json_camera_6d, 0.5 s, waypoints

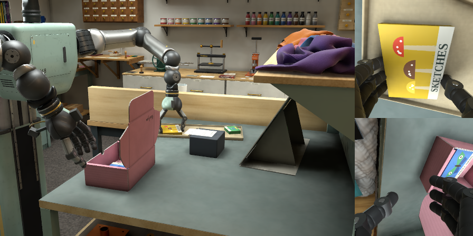R -257 101 993, 40 78 47, -5 -50 87, 47, tips 0 -33 145, 23 32 147, 0 32 146, -23 31 147. L -26 47 1652, -2 99 14, 100 0 9, 80, tips 0 49 145, 23 -49 146, 0 -48 147, -23 -49 148. Base. Camera 1352, 0 -96 -26
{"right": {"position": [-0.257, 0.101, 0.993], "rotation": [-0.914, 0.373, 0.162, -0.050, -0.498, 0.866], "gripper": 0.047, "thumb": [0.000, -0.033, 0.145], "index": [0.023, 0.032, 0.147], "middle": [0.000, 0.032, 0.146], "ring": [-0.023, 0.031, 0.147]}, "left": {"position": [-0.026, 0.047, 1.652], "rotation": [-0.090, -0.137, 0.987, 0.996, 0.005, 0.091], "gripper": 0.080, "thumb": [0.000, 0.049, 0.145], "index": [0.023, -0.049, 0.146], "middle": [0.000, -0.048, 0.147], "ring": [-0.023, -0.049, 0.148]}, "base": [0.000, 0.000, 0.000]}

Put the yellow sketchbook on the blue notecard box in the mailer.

{"right": {"position": [-0.256, 0.100, 0.993], "rotation": [-0.913, 0.373, 0.163, -0.050, -0.500, 0.864], "gripper": 0.047, "thumb": [0.000, -0.033, 0.145], "index": [0.023, 0.032, 0.146], "middle": [0.000, 0.032, 0.146], "ring": [-0.023, 0.031, 0.147]}, "left": {"position": [-0.026, 0.022, 1.646], "rotation": [-0.089, -0.134, 0.987, 0.996, 0.001, 0.090], "gripper": 0.065, "thumb": [0.000, 0.030, 0.143], "index": [0.023, -0.035, 0.146], "middle": [0.000, -0.031, 0.146], "ring": [-0.023, -0.045, 0.148]}, "base": [0.000, 0.000, 0.000]}
